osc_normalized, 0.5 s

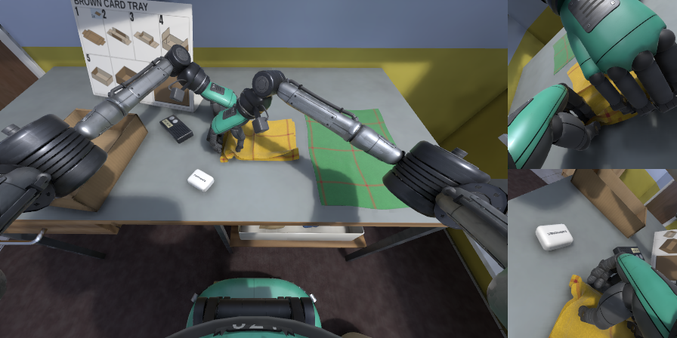R 523 75 802, 0 2 -100, 1 100 2, 39, tips 15 20 125, 21 73 125, 4 74 126, -12 73 122, -28 75 109. L 634 83 796, 0 -5 -100, 2 100 -5, 0, tips 16 -45 121, 16 -60 125, 3 -57 125, -12 -53 121, -27 -54 110. Base. Head 0 44. Camera 167 0 1217, 56 0 -83, 0 -100 0

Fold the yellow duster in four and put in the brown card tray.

[0.000, 0.000, 0.000, 0.000, 0.000, 0.000, 0.46, 0.001, 0.048, -0.006, 0.000, -0.030, -0.004, 0.000, -0.019, -0.004, 0.000, -0.014, 0.000, 0.000, -0.018, 0.000, 0.000, 0.000, 0.000, 0.000, 0.000, 0.000, 1.00, 0.000, 0.000, 0.000, 0.000, 0.000, 0.000, 0.000, 0.000, 0.000, 0.000, 0.000, 0.000, 0.000, 0.000, 0.000, 0.000, 0.000, 0.000, 0.000, 0.000]
